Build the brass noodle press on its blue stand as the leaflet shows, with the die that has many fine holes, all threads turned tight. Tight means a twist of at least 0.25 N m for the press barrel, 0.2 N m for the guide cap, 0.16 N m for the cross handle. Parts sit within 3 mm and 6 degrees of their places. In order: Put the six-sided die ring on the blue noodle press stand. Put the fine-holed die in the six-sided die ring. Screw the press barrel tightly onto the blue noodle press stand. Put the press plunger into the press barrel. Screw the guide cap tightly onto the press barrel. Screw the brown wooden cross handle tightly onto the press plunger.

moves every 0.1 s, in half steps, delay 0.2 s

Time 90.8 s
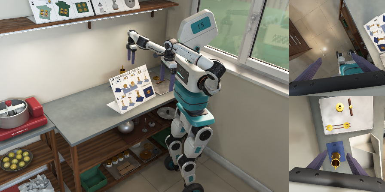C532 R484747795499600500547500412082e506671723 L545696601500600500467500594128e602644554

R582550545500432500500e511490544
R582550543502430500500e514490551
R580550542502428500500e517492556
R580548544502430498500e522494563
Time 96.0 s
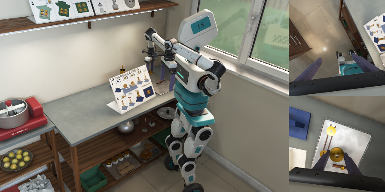C532 R526782818500600500558500581059e522666761 L545696601500600500467500594128e602644554

R422434458500428500500e500462451
R422436458500428500500e504466456
R424436458500428500500e496478453
R422434458500428500500e490488452
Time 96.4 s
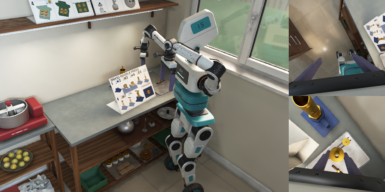C532 R508768808500600500509500600059e520657748 L545696601500600500467500594128e602644554

R422436458498428500500e486496451
R422436458498432502500e483502455
R422436458500436502500e488502461
R422438458500440500500e489506468
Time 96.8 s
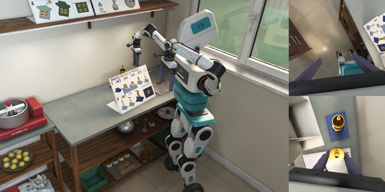C532 R491754799501600500454500589059e519653737 L545696600500600500467500594128e602645554

R422444458500444500500e486512475
R424460458500452502500
R435500464500464502500
R452536473500476502500
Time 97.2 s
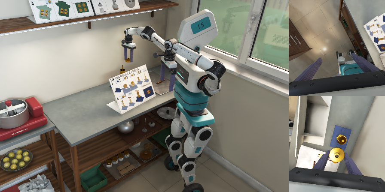C532 R474740790501600500419501559059e516655730 L545696600500600500467500594128e602644554

R474546487e477536492
R492536497500498502500
R500518500
R500504500500500500500
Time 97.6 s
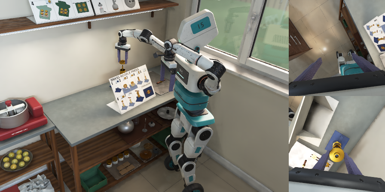C532 R463745784500600500409500542059e511661728 L545696601500600500467500594128e602645554

hold
hold
R502514502
R502528502
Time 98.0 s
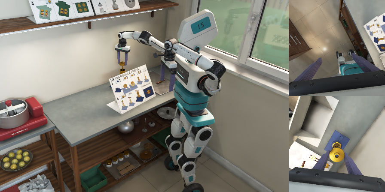C532 R463747784500600500409500542059e511663728 L545696601500600500467500594128e602645554

R502532500
R500528500
R500516500
hold
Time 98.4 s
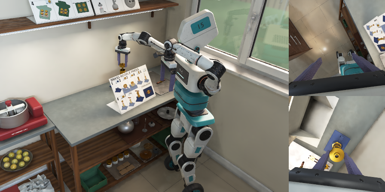C532 R464753784500600500409500542059e509665728 L545696601500600500467500594128e602645554

hold
hold
hold
hold
R498498498
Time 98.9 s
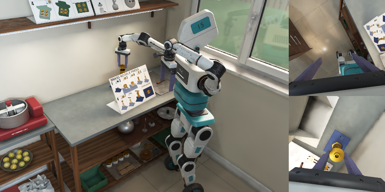C532 R464755784500600500409500542059e509666728 L545696601500600500467500594128e602645554

R498500498
hold
R500502500
R502504500
R502506500
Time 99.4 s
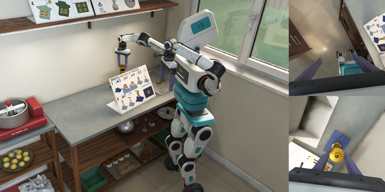C532 R463755784500600500409500542059e509666728 L545696601500600500467500594128e602645554

R500508500
R500508500
R500510500
R502510500
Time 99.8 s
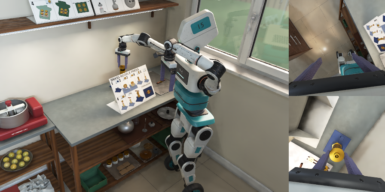C532 R463757784500600500409500542059e509667728 L545696601500600500467500594128e602645554

R502510500
R500510498500494500500
R500508498500486500500
R500506500500476500500e504494511
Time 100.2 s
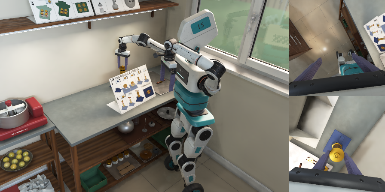C532 R464759784500600500409500541059e508668728 L545696601500600500467500594128e602645554

R500504500500464502500
R500502500500458502500
R502500500500458500500
R500500500500458500500
